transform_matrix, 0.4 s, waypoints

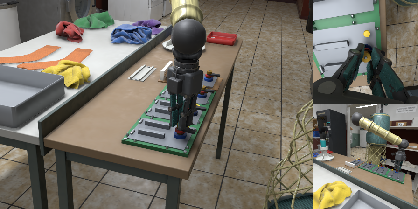R 725 59 65, -1 0 -100, -50 86 0, 17. Camera 1073 864 515, -29 -86 -42, -95 30 5
matrix: -0.865 -0.502 -0.005 0.725 -0.502 0.865 0.002 0.059 0.004 0.005 -1.000 0.065; gripper: 0.017

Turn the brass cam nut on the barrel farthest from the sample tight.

matrix: -0.964 0.268 -0.005 0.725 0.268 0.964 0.005 0.059 0.006 0.003 -1.000 0.065; gripper: 0.000
